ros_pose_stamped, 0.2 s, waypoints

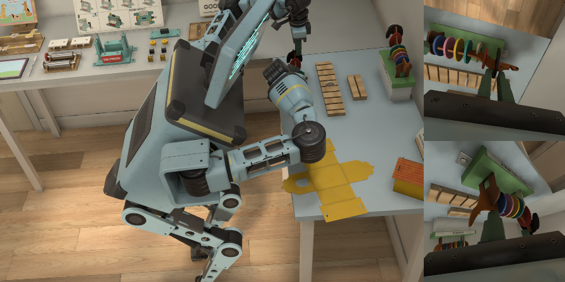R 430 239 107, 41 57 -71, -81 59 0, 0. L 442 386 141, 1 0 -100, -1 100 0, 12. Base. Camera 271 -1170 1268, -10 70 -71, 99 2 -12
right_pose: {position: {x: 0.4297, y: 0.2389, z: 0.1073}, orientation: {x: -0.419, y: 0.823, z: 0.175, w: 0.341}}
right_gripper: {position: 0.0000}
left_pose: {position: {x: 0.4422, y: 0.3862, z: 0.1408}, orientation: {x: -0.007, y: 1.000, z: -0.001, w: 0.006}}
left_gripper: {position: 0.0122}
base: {forward: 0.0000, left: 0.0000, turn_left: 0.000}

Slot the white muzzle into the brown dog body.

right_pose: {position: {x: 0.4298, y: 0.2391, z: 0.1045}, orientation: {x: -0.419, y: 0.824, z: 0.174, w: 0.338}}
left_pose: {position: {x: 0.4473, y: 0.3833, z: 0.1738}, orientation: {x: -0.007, y: 1.000, z: -0.002, w: 0.005}}
